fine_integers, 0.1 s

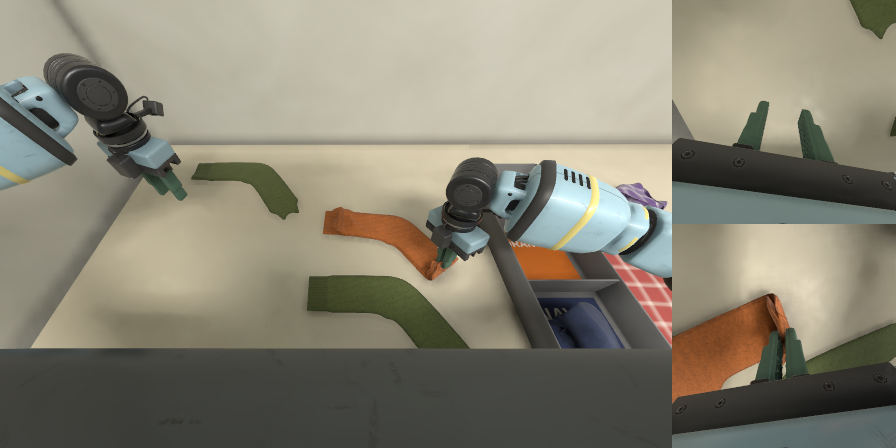R 428 -246 846, -18 -8 -98, -88 -42 20, 6. L 523 344 974, 1 -1 -100, -33 -94 1, 36. Base. Head 0 54. Camera 166 0 1346, 59 0 -81, 0 -100 0
42799,-24604,84593,25145,-15879,-1699,600,52277,34418,97421,30893,-5302,157,3631,0,0,0,6,9404

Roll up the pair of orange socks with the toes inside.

43782,-24165,84270,24479,-15618,-2264,649,52301,34427,97393,30892,-5302,152,3631,2,4,2,5,9397
